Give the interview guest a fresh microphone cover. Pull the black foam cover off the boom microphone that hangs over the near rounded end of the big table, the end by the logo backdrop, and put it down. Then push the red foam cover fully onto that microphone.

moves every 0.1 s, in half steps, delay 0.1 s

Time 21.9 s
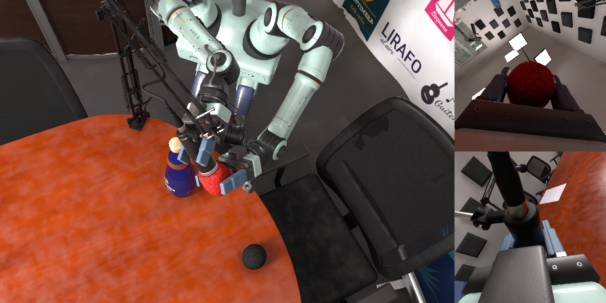C563 R490699344472520406424555534044e472702463 L500717338431464437570444455071e572704434

hold
L499496502
R501506498500500500540 L500498500499500502523
R501506498500500500540
R501502498500500500540 L501504498
R500500500500500500514
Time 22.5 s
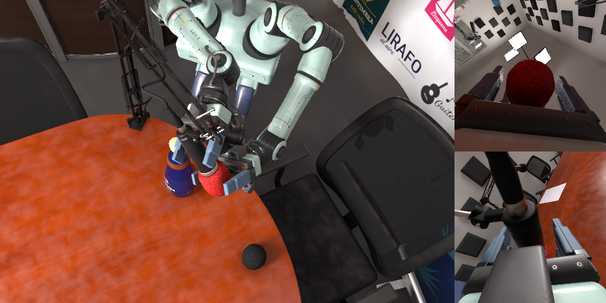C563 R490700343472520406424555534084e472703463 L500717338432464437570444456094e572704434

hold
hold
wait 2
R501498506 L505502504
R511492534 L529520521
R520484568 L558538539
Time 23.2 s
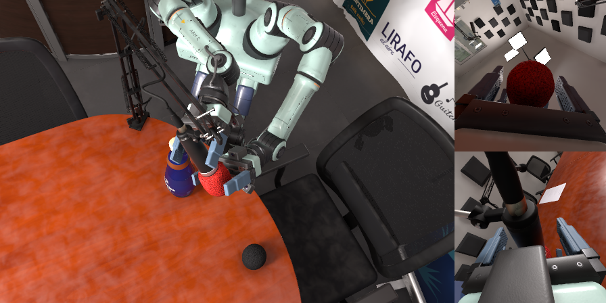C563 R491699344472520406424555534094e471701464 L500717339432464437570444456094e573704435

R528478595 L581554556
R530476602e464444561 L586556562
R530478602e471450558 L586560562
R528480595 L580556557
R521486569 L555538540
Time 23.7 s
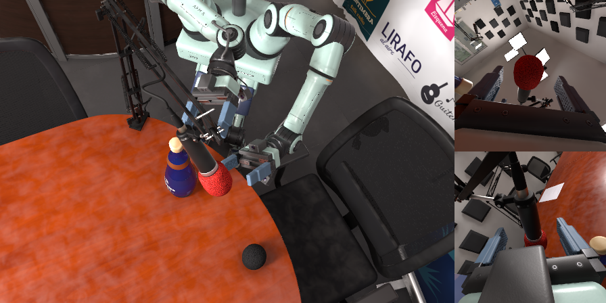C563 R496695364472520406424555534094e463689477 L517729351432464436571445456094e581701440

L528518520
hold
hold
hold
L500500503
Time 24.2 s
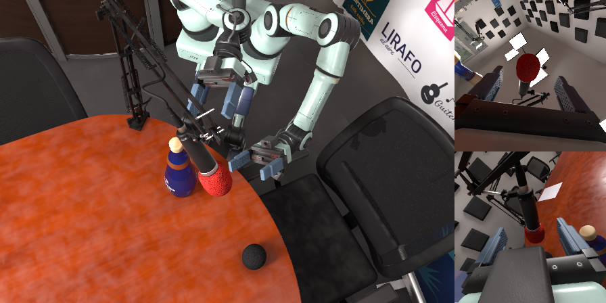C563 R498694370472520406424555534094e463687479 L522732354432464437570444456094e583701440

hold
hold
hold
hold
hold
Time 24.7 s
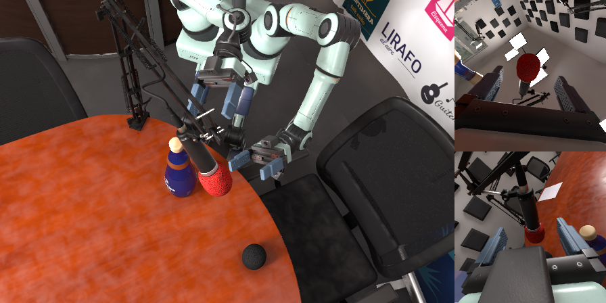C563 R498694370472520406424555534094e463687479 L523732355432464437570444456094e583701440

hold
hold
hold
hold
hold
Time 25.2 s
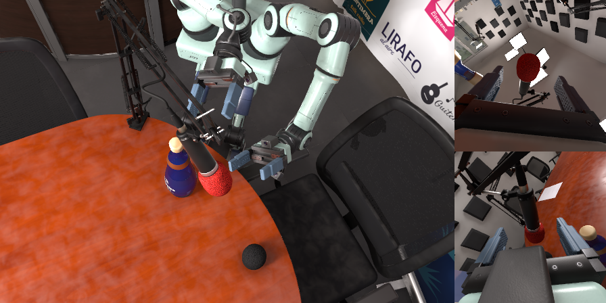C563 R498694370472520406424555534094e463688479 L523732355432464437570444456094e583701440

done
